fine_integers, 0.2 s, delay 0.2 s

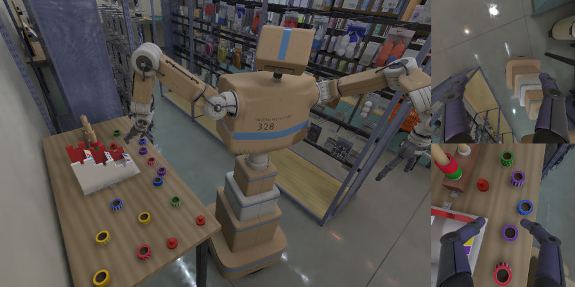R -237 -609 93, -51 -27 -82, -47 88 0, 63, tips 0 -41 146, 0 39 146. L 454 280 234, 0 0 -100, 0 -100 0, 126, tips 0 75 146, 0 -74 147. Base. Camera 758 -560 772, -74 30 -60, 34 94 5
-23659,-60888,9253,6112,-24649,2001,6343,0,-4072,14554,0,3931,14612,45376,27965,23367,-31395,6,26,12610,0,7455,14602,0,-7404,14656,0,0,0

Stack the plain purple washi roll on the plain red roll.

-22832,-58081,5753,5683,-24769,1852,6418,0,-4143,14557,0,3964,14615,45312,27968,23396,-31410,5,13,12610,0,7455,14602,0,-7404,14656,25,6,-3
